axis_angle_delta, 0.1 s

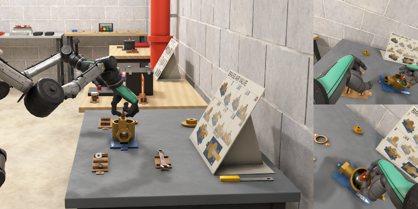R 547 52 91, -18 14 -97, 98 0 -18, 8, tips 17 30 106, 18 62 107, 7 45 63, -10 43 56, -22 41 51. L 518 323 178, 14 -78 -61, -98 -18 0, 25, tips 15 -19 124, 15 -75 125, 6 -44 74, -10 -40 66, -21 -39 59. Base. Camera 190 -1790 534, 25 95 -20, 97 -25 0

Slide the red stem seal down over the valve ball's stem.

right position: 0.0 0.0 -0.1; rotation: -0.06 0.12 -0.99 0.3; gripper: 0.7; thumb: 0.0 0.0 0.0; index: 0.0 -0.1 0.0; middle: 0.0 0.0 0.0; ring: 0.0 0.0 0.0; little: 0.1 -0.1 0.1
left position: 0.0 0.0 0.0; gripper: 2.5; thumb: 0.0 0.0 0.0; index: 0.1 0.0 0.0; middle: 0.0 0.0 0.0; ring: 0.0 0.0 0.0; little: 0.0 0.0 0.0
base: 0.0 0.0 0.0
